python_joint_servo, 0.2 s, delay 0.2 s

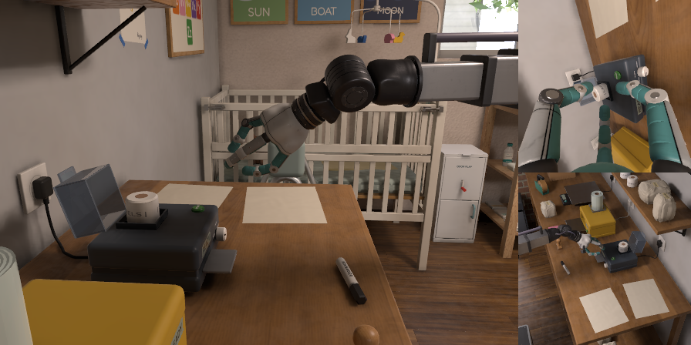R joints -11 53 87 -32 -43 -105, 827 54 197, 78 -22 -59, -31 68 -66, 40, tips 0 -28 147, 24 14 146, -24 14 146. Torso joints 719. Camera 722 811 408, 8 -95 -30, -100 -8 -1
arm.servo_j([-0.187, 0.053, 0.087, -0.554, -0.755, -1.827])
arm.gripper.move(0.040)
arm.move_thumb(0.000, -0.028, 0.147)
arm.move_index(0.024, 0.014, 0.146)
arm.move_middle(-0.024, 0.014, 0.146)
torso.move(0.719)

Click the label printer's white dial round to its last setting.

arm.servo_j([-0.187, 0.053, 0.087, -0.557, -0.751, -1.825])
arm.move_thumb(0.000, -0.028, 0.146)
torso.move(0.678)
